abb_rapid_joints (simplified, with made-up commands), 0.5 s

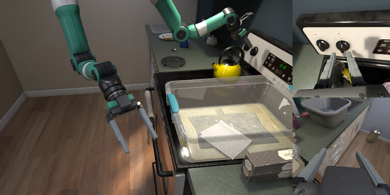R joints 0 12 98 0 -53 0, 535 -200 1112, 84 0 -54, 0 -100 0, 80. L joints 52 25 92 161 74 17, 272 672 1130, 16 71 -69, 95 -29 -8, 28. Torso joints 567. Base. Camera 875 -386 1522, -70 44 -56, 54 84 -3
T_ROB_R: MoveAbsJ [0.0,12.4,97.6,0.0,-52.8,0.0], v10, fine, tool0;
T_ROB_R: g_MoveTo 80.0;
T_ROB_L: MoveAbsJ [52.2,24.6,92.4,161.3,74.4,17.1], v10, fine, tool0;
T_ROB_L: g_MoveTo 27.8;
Set_torso [566.7];
Set_base [0.0,0.0,0.0];

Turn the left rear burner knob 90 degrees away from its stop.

T_ROB_L: MoveAbsJ [54.1,27.6,78.9,161.2,60.5,20.6], v150, fine, tool0;
Set_base [-0.2,-0.1,0.0];
